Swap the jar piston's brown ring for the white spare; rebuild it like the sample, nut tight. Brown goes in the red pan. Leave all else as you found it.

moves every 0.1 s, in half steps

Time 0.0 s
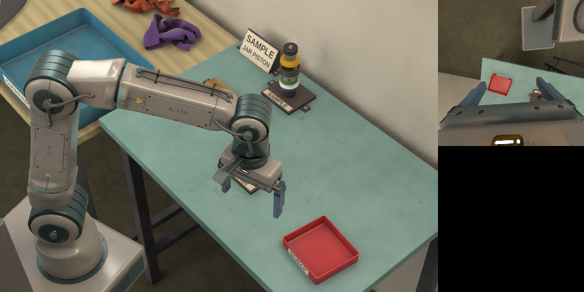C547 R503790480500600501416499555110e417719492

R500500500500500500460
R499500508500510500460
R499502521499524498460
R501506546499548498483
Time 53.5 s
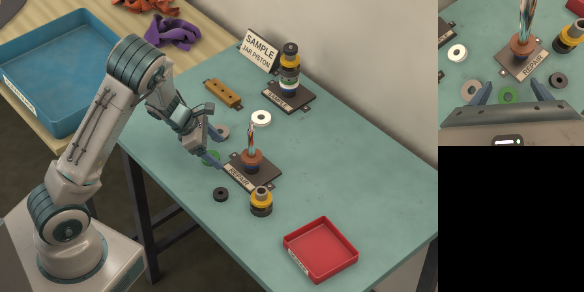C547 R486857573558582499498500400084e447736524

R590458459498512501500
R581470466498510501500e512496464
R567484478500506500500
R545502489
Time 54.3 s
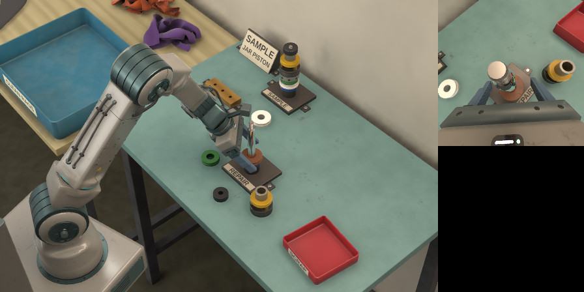C547 R506852566557582495491500400084e451736517

hold
R500500500500502500460
R500500500500502500460
R500500500500500500460
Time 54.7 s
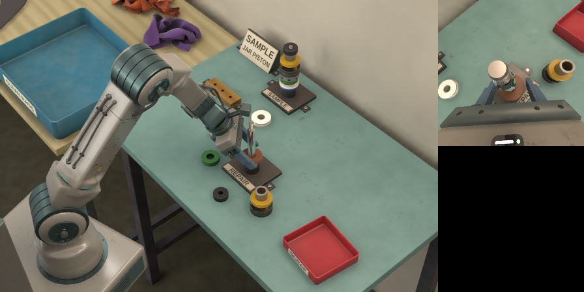C547 R506852566557582495490500400053e451736517

R500500500500500500460
R500500500500500500490
R500500500500500500490
R500494500500500500490
R500484500
R500462500
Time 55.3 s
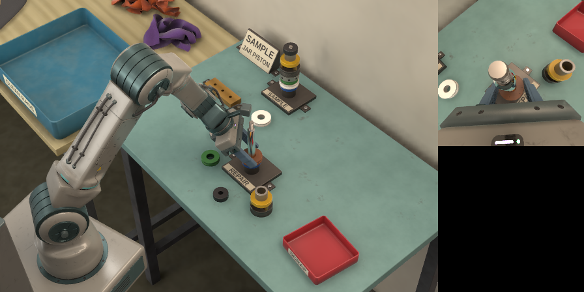C547 R506852566556582495490500400053e451736517

R499434498
R499410498
R496388498
R496382498
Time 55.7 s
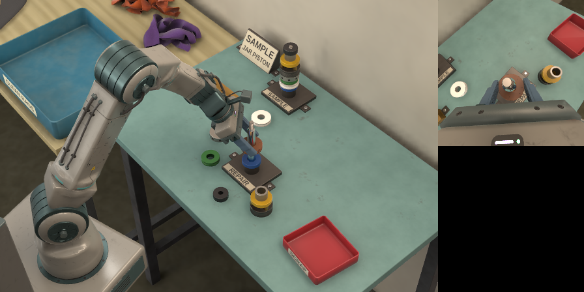C547 R506842566556583495490500400053e442730512

R496384498
R495398497e456476472
R496406493499502498500e462480477
R505430478499504498500e469486482
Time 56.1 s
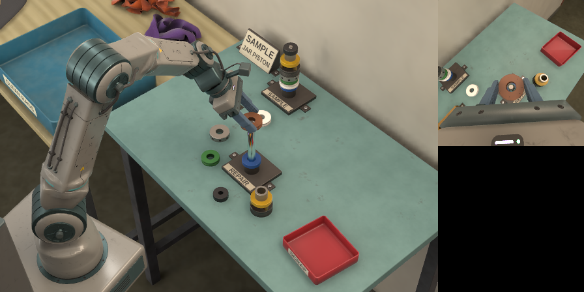C547 R506818565557582495490500401053e432723505

R528482459500506500500e483494486
R546510433500508500500
R555520413500510500500
R557524403500512500500
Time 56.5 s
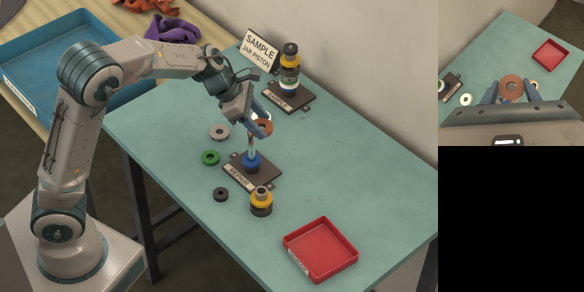C547 R513816554557582492485500401053e430722502

R560534403500512500500
R560540406498512501500
R558542407500512500500
R557542406500514500500
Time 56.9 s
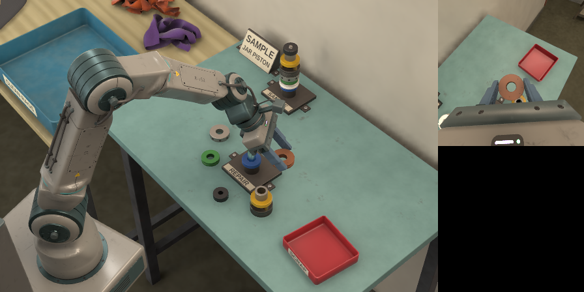C547 R525824534555582487476500403053e435724499

R555546407500514500500e545520476
R555548410500512500500e552524475
R556552411499512498500e553528476
R555556413499512498500
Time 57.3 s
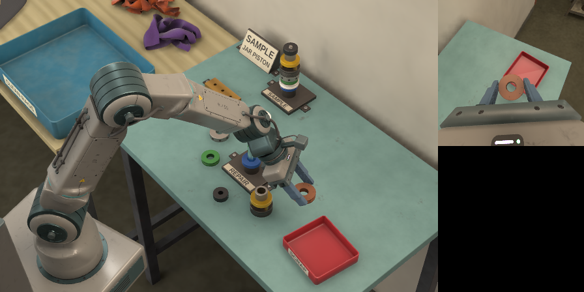C547 R536834516554582482468500405053e445729494

R552562415500512500500
R544562425500512500500
R534562443502510499500
R520554468500508500500
